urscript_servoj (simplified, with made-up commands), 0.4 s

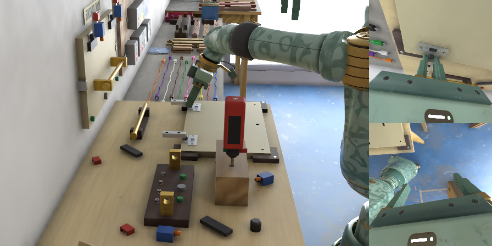R joints 124 65 -86 105 -130 145 -48, 438 -345 280, -1 1 -100, 57 -82 -1, 110. L joints 100 -14 -112 45 -124 86 -117, 637 -38 37, 37 17 -91, -43 90 0, 15. Torso joints 271. Base. Camera -78 1306 593, 44 -81 -38, -88 -48 0
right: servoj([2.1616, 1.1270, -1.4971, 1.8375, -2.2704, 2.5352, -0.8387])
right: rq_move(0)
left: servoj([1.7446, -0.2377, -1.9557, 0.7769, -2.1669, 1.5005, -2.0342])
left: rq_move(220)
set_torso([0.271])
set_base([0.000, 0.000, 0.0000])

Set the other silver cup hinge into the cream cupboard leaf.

left: servoj([1.7444, -0.2379, -1.9567, 0.7771, -2.1666, 1.5002, -2.0336])
left: rq_move(190)
set_base([0.000, 0.000, 0.0003])
